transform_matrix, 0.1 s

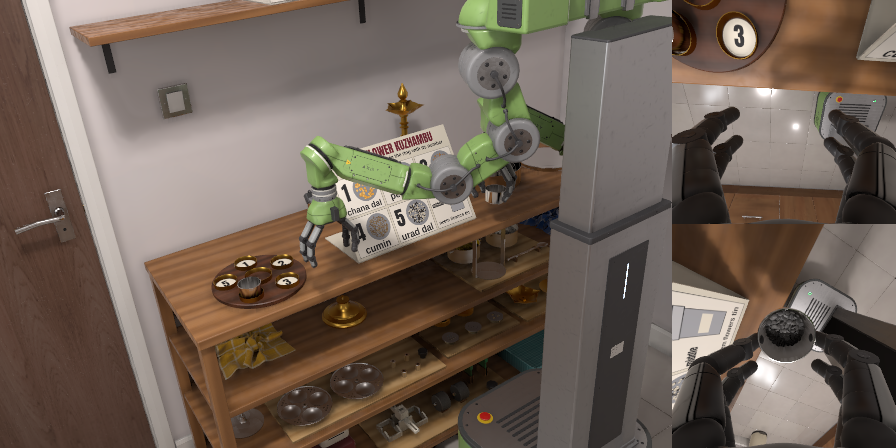R 272 -11 120, 0 1 -100, -89 -46 0, 50, tips 18 -30 146, 18 36 148, -18 41 147, -18 -41 147. L 277 522 124, 0 1 -100, 1 -100 -1, 99, tips 18 58 147, 18 -58 147, -18 -58 146, -18 58 146. Base. Camera -937 1163 883, 79 -43 -45, -52 -85 -9
right matrix: 0.463 -0.886 0.000 0.272 -0.886 -0.463 0.007 -0.011 -0.006 -0.003 -1.000 0.120; gripper: 0.050; thumb: 0.018 -0.030 0.146; index: 0.018 0.036 0.148; middle: -0.018 0.041 0.147; ring: -0.018 -0.041 0.147
left matrix: 1.000 0.014 -0.003 0.277 0.014 -1.000 0.009 0.522 -0.003 -0.009 -1.000 0.124; gripper: 0.099; thumb: 0.018 0.058 0.147; index: 0.018 -0.058 0.147; middle: -0.018 -0.058 0.146; ring: -0.018 0.058 0.146
base: 0.000 0.000 0.000

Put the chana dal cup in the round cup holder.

right matrix: 0.463 -0.886 -0.001 0.273 -0.886 -0.463 0.004 -0.009 -0.004 -0.001 -1.000 0.120; gripper: 0.035; thumb: 0.018 -0.020 0.144; index: 0.018 0.022 0.146
left matrix: 1.000 0.014 -0.004 0.278 0.014 -1.000 0.006 0.524 -0.003 -0.006 -1.000 0.122; gripper: 0.100; middle: -0.018 -0.058 0.147; ring: -0.018 0.058 0.147
base: 0.001 0.027 0.000
